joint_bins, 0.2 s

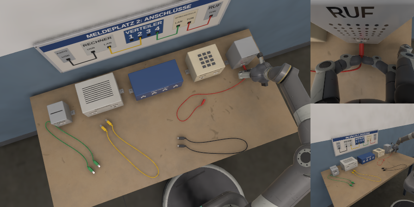R joints 68 50 33 77 -17 46 42, 634 -481 854, 47 1 -88, -14 -99 -9, 0, tips 0 -14 157, 30 104 173, 0 8 159, -30 110 169. Torso joints 643. Base. Camera 446 185 2025, 21 -12 -97, -46 -89 1

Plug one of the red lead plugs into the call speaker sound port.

126 130 127 125 127 129 128 0 128 128 128 128 128 128 128 128 128 128 128 128 128 128 128 128
